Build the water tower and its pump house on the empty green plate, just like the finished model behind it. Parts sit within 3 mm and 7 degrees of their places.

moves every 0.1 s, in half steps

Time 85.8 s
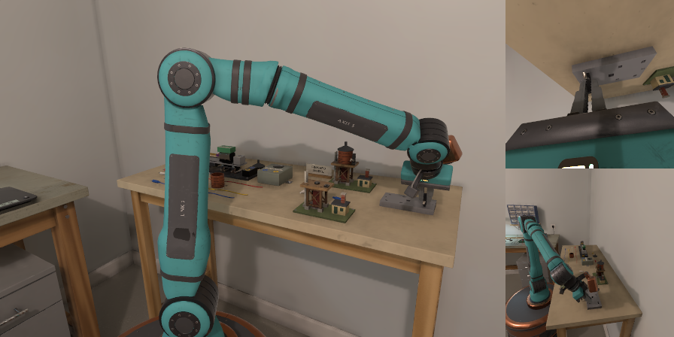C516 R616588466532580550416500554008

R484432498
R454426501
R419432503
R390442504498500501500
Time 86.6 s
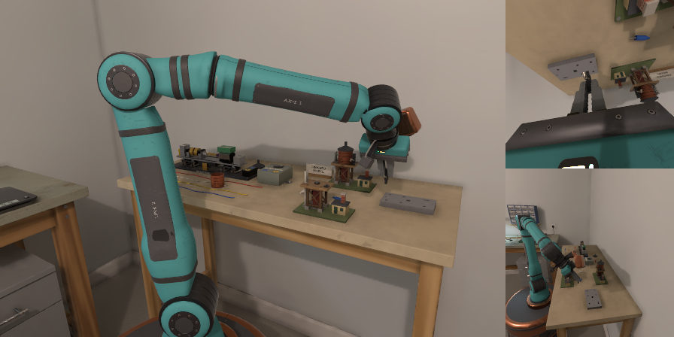C516 R585570467532581549416500554008

R360470507498500501500
R360474507
R360478507497500503500
R371486505
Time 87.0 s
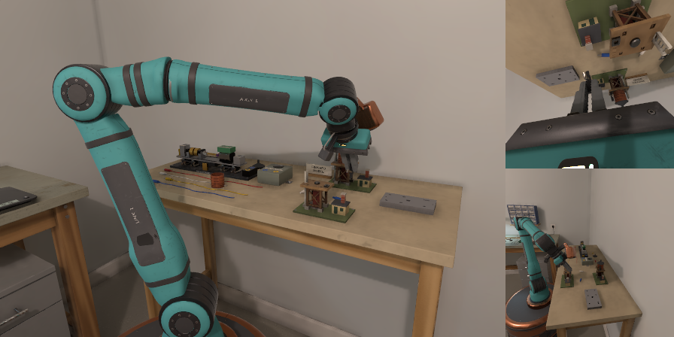C516 R562566468532582548416501554008

R386498505
R419514503
R451524500
R480522499
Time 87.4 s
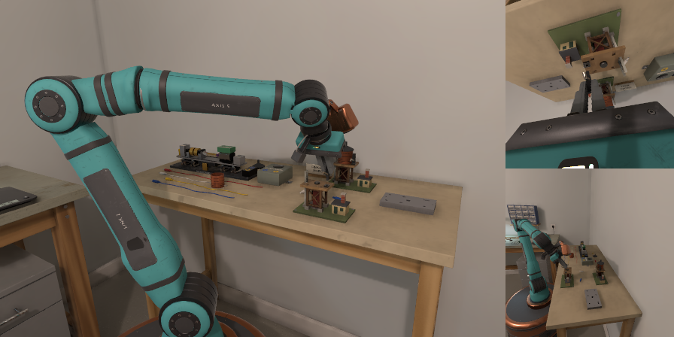C516 R549568469531582548416500554008

hold
R499504498
hold
hold
hold
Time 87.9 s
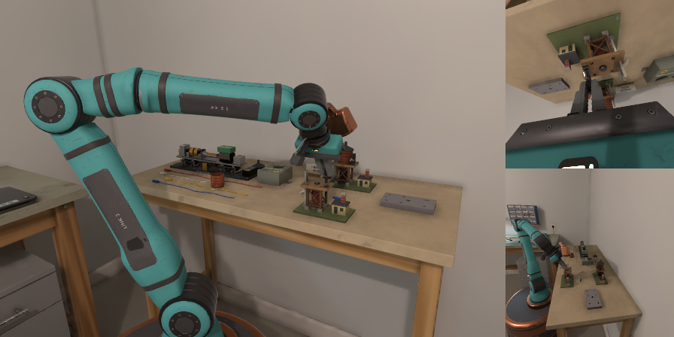C516 R548570469531582548416500554008

hold
hold
R502498499
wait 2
R500500498
hold
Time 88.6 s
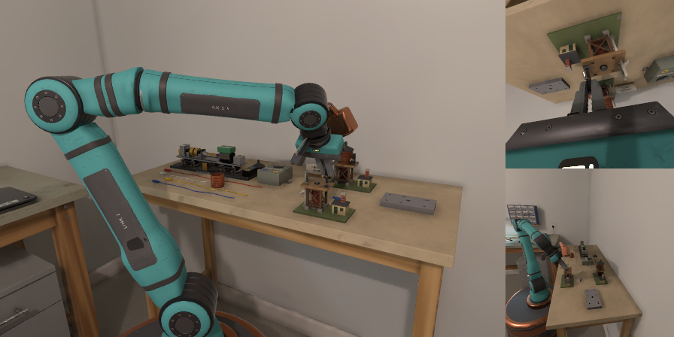C516 R549570469531582548416500554008

hold
R499498498
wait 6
R500502500
R500508500
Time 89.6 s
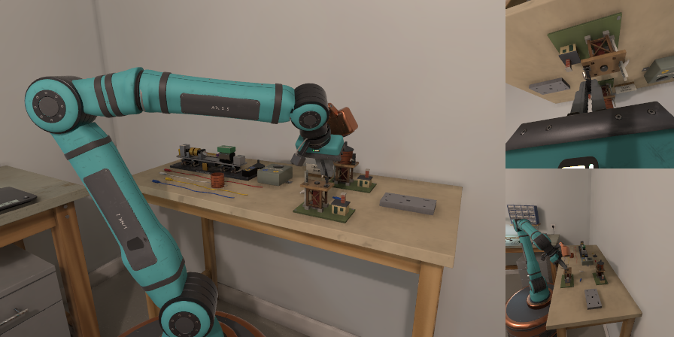C516 R549570469531582548416500554008

R499512498
R499512498
R499512498
R498514500
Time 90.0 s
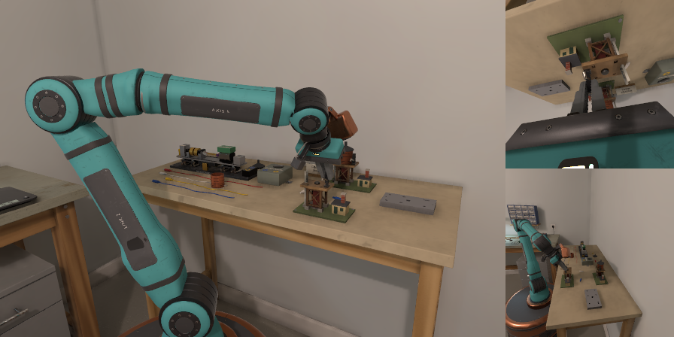C516 R549572469531582548416500554008

R498512500
hold
hold
hold
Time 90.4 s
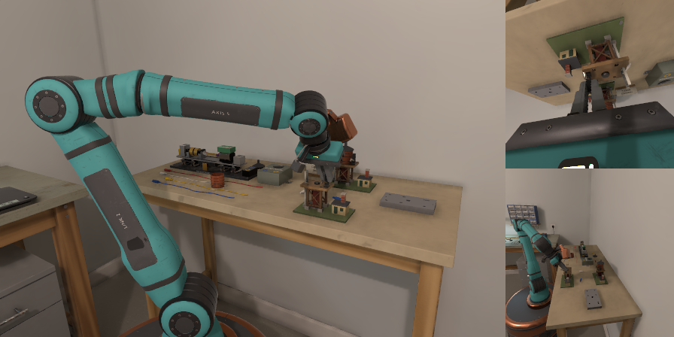C516 R549574469531582548416500554008

R500498498500500500510
R500498498500500500507
R499496498
R491478485
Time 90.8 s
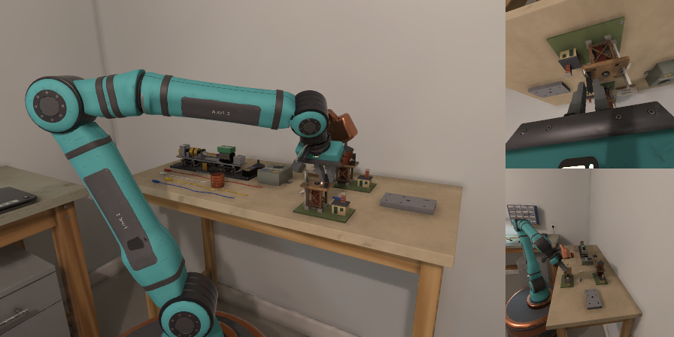C516 R549574469531582548416500554015

R482456475
R469444474500498500500
R456448485500496500500
R435466513500494500500
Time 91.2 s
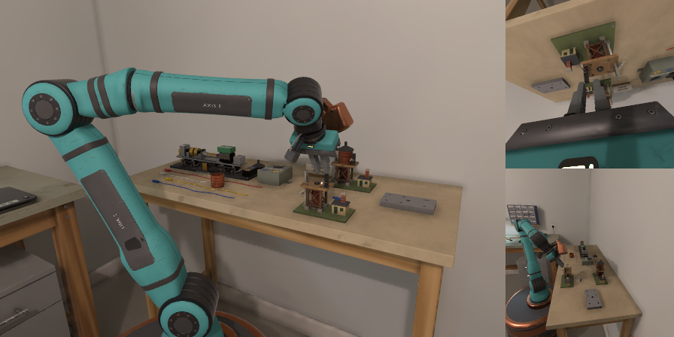C516 R543565465530582548415500553015

R412484540500492500503
R394498562502492499500
R387504573502490499513
R391508574502490499500
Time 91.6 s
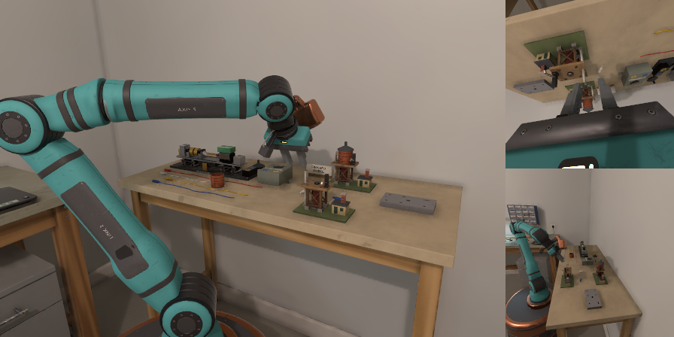C516 R526565476528582550413501549031

R397512573502488500500
R407512568502488500515
R417512562502490500500
R424512557502490500500
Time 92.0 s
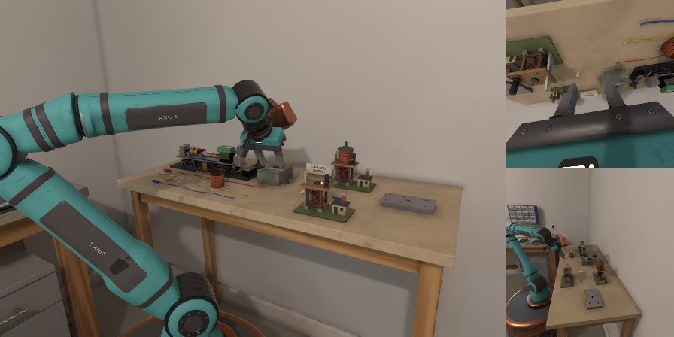C516 R510567487526582551410501544046

R429512554504490501515
R434510552504490501500
R436510550504492501500
R438510549502492500500
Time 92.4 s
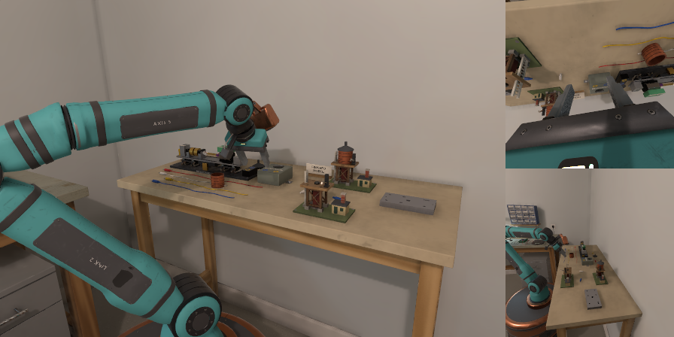C516 R499569496523581554408500539061

R440512549502492500500
R440512549502492500500
R440512549502492500500
R440512549502492500500
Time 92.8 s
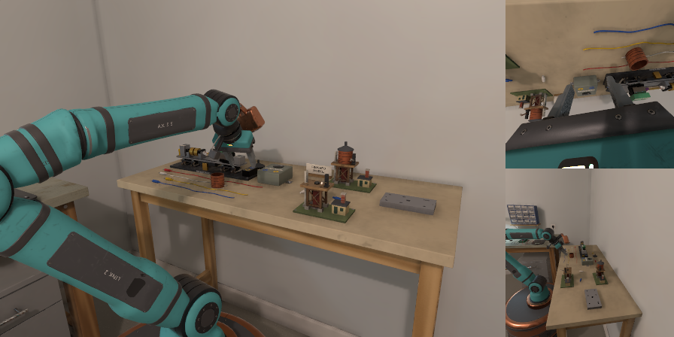C516 R489571503521581555406501535061

R442512552502492500500
R442514552502492500500
R439514553
R439516555502494500500
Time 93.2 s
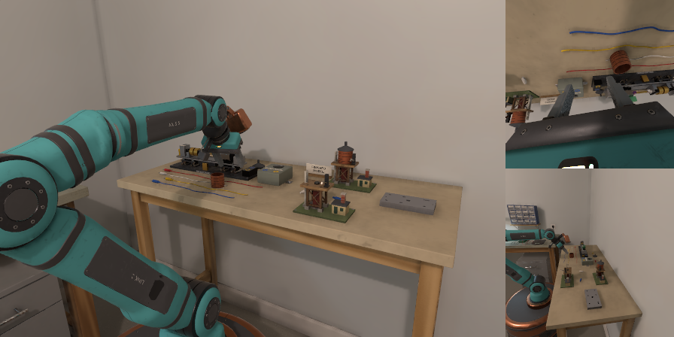C516 R479574512519581556405501532061

R436518558502492500500
R434520560502492500500
R435524562502492500500
R439528561
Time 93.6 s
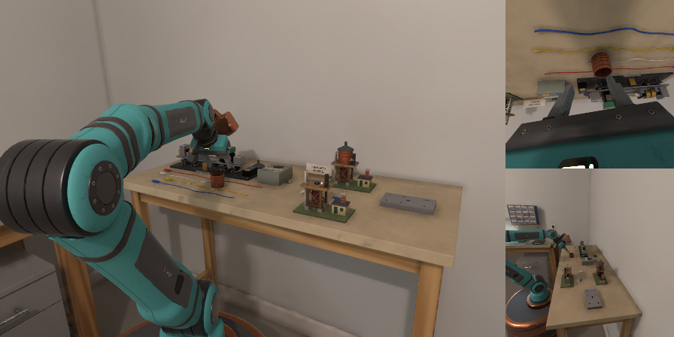C516 R469577521518580558404501528061

R454528554500496502500
R472524538500496502500
R488516524
hold
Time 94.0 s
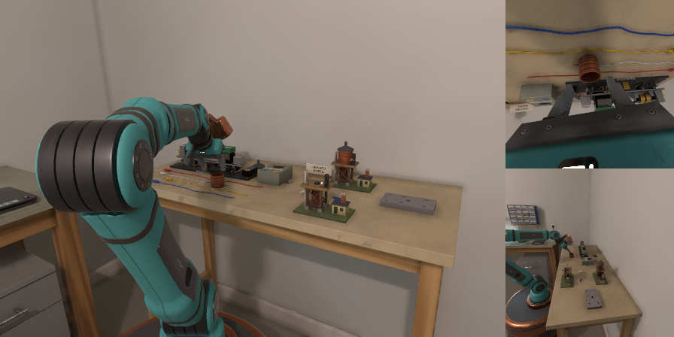C516 R464581528516580558404500526061

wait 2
R498500500
hold
R500502502
R502514509500494500500
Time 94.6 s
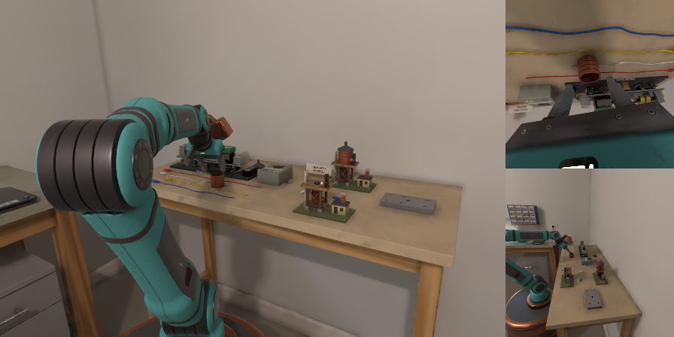C516 R464581528516580558403500526061

R506530516500488500500
R507542522500484500500
R506544526500486500500
R504540526500490498500
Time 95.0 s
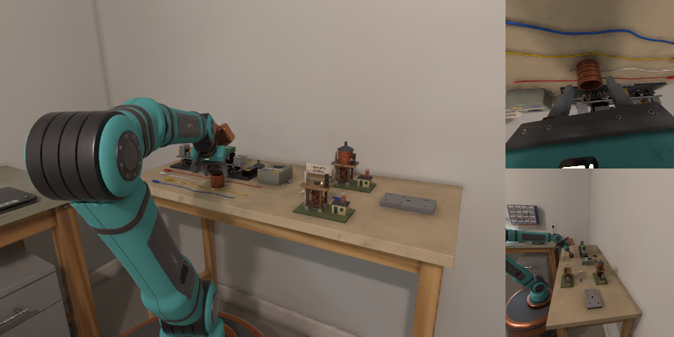C516 R465588531511580559402500518061

R502532523
R502520515
hold
hold
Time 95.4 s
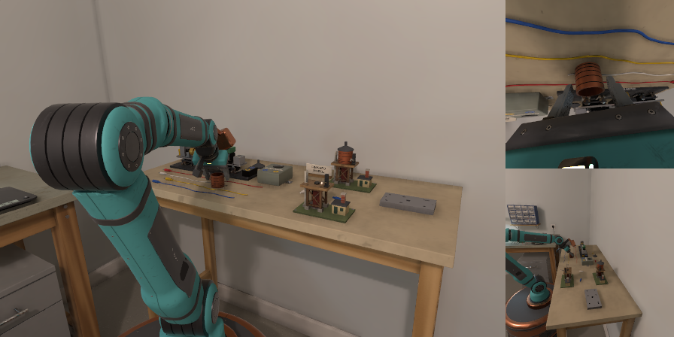C516 R466592534510580559401501517061

R498498500500500500460
R498498500500500500460
R500498500500500500460
R500500500500500500490
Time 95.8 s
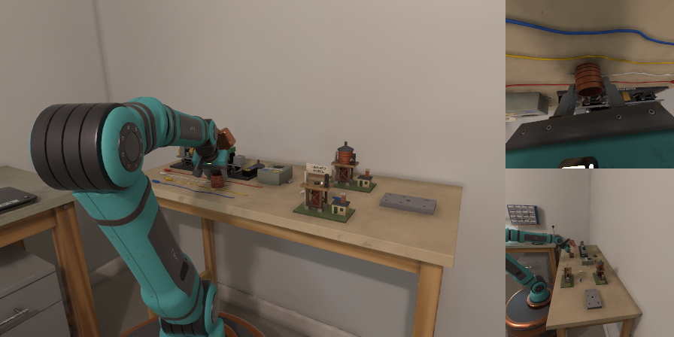C516 R466592534510580559401500517047

R500500500500500500490
R498500500500500500490
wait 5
R500500502
R499500504
hold
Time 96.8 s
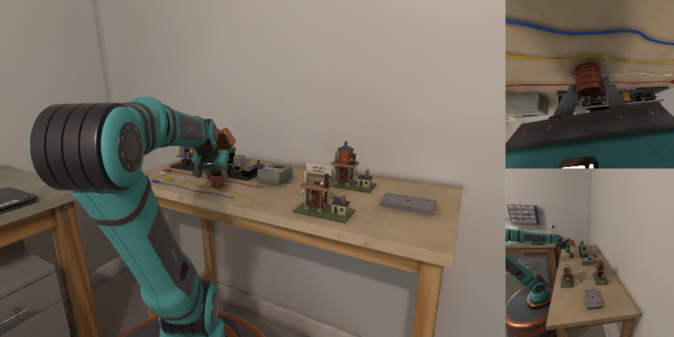C516 R466592534510580559401500517047

hold
hold
R507480496500504500500
R518458486500510500500
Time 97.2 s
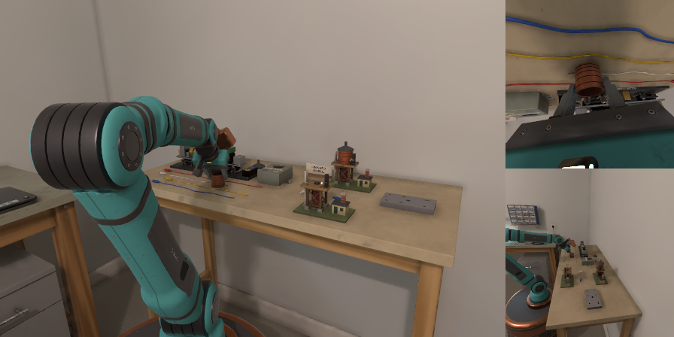C516 R466590534511580559402500518047

R545434468500522500500
R567424453500534500500
R582426442500542500500
R585432439500546500500
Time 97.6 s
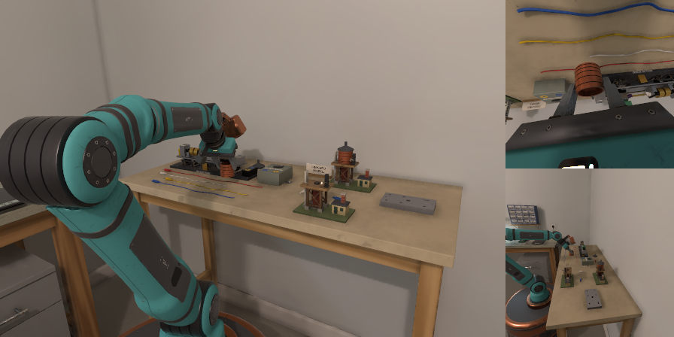C516 R477579526521580556407499536047

R585440439500546498500
R582444442499546498500
R580448444499546498500
R578452445499548498500
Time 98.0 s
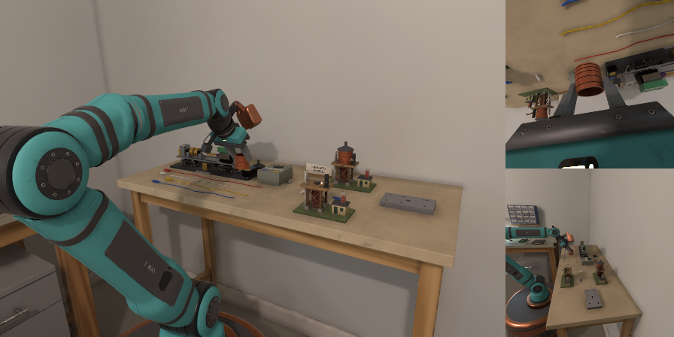C516 R491569516535580549419500559047

R578454445500548498500
R576458445498548500500
R576458445498548500500
R574462444498548500500
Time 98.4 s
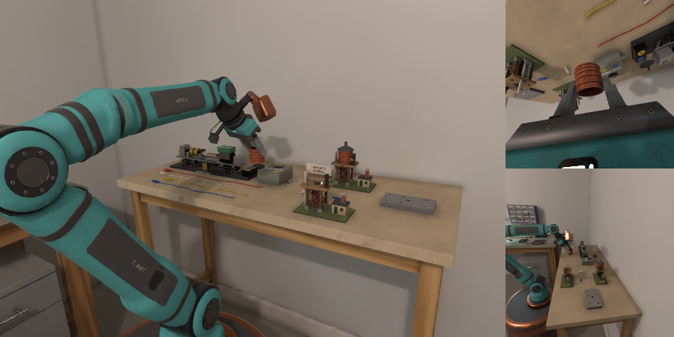C516 R504562507547580537438499579047

R574464444499548498500
R574466444500546498500
R576466443499546498500
R577468441499546498500
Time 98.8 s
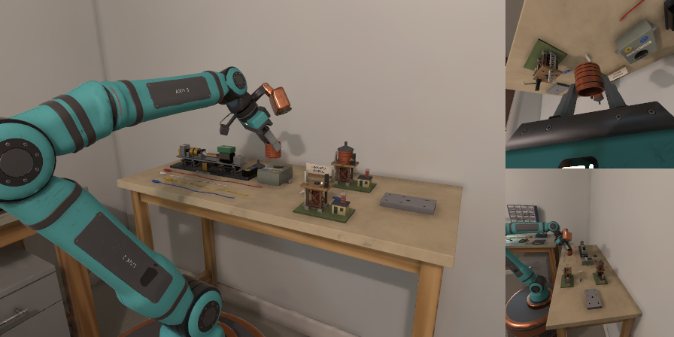C516 R516556497555580524461499592047

R579472439498548500500
R579474437498548500500
R582482434498548500500
R587490433499546498500
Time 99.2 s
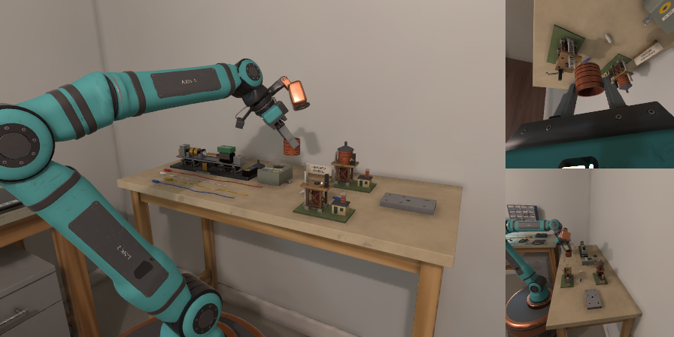C516 R529553486559580508488500599047

R587508431499546498500
R584530434499546498500
R565560446498544500500
R542582463500538500500
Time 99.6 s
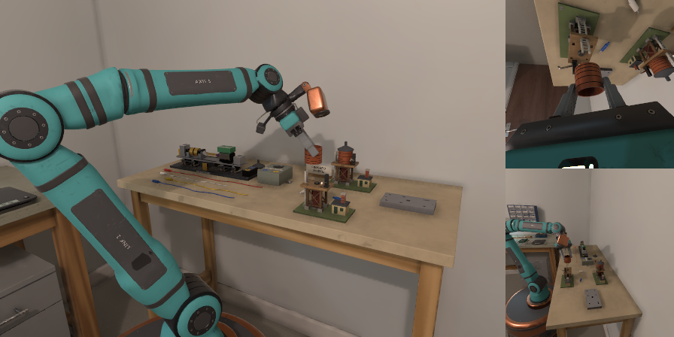C516 R542559476559580492514500599047

R519584480500528500500
R506568491500516500500
R500540498498508500500
hold
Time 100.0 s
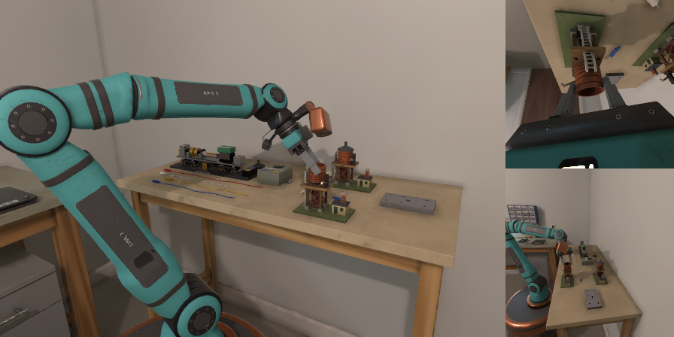C516 R544569474558580486524500597047

hold
hold
hold
hold
R500498498
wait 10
R499500498
R499504498
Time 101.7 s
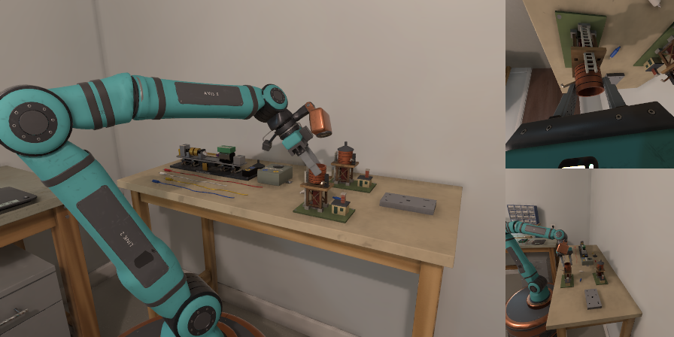C516 R544570474558580485524500597047

R499508498
R500512500
R500512500
hold
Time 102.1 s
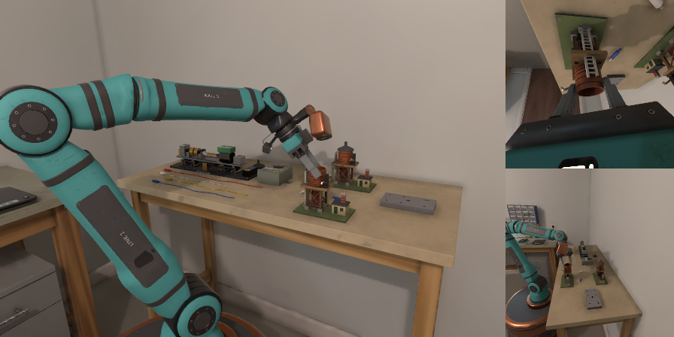C516 R544572474558580485524501597047

R498504500
hold
hold
R498500500502500500500
R498500500502500500510
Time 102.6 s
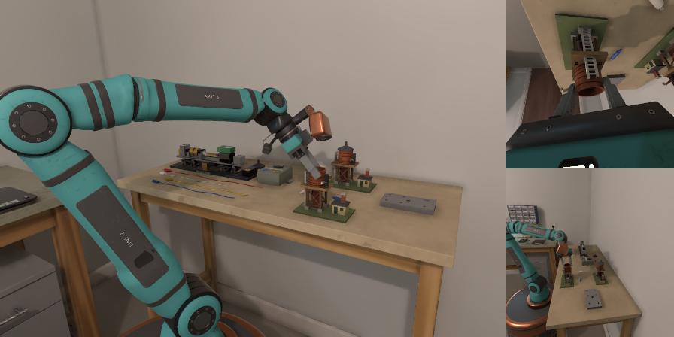C516 R544572474559580485524501597047

R500500500502500500507
R500500498
hold
R494490500
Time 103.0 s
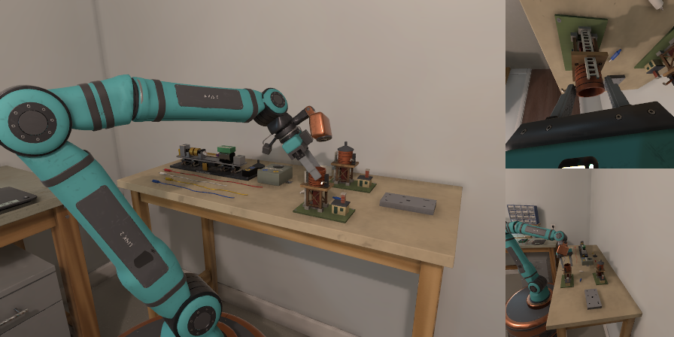C516 R544572474558580486524500597054

R480472505
R468458511500498500500
R464460520500494500500
R466472539500486500500
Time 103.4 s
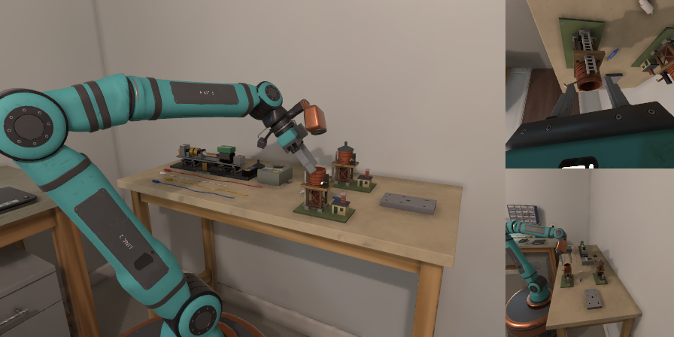C516 R540567476559580486523500597054

R465484567500476500500
R461494589500466500500
R460500601500460500500
R462504604500456500493
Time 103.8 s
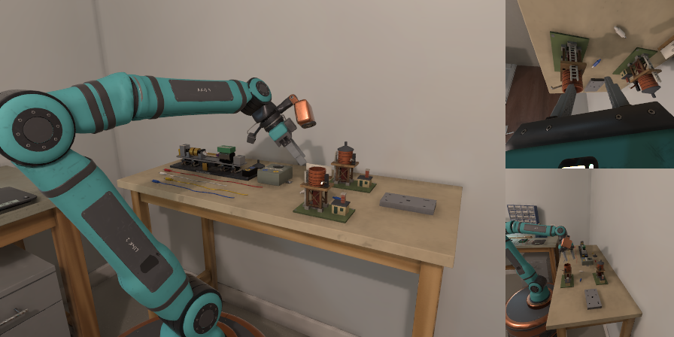C516 R534565489560580496506500600054

R462506602500454500500
R465508599502452500491
R466510595502452500500
R467510591502454500493
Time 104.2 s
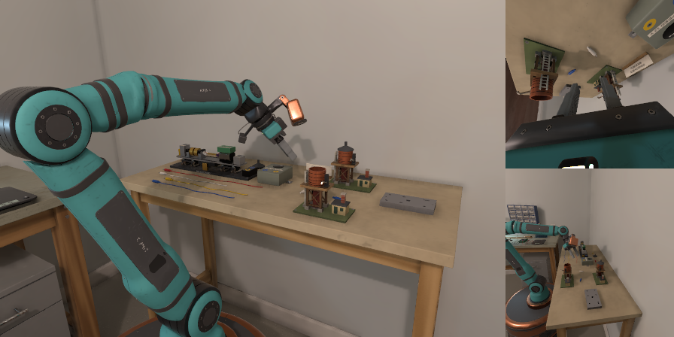C516 R528566505559580512479501598040

R470510589502454500500
R470510587502454499494
R471510585502452499500
R469510585502452499496
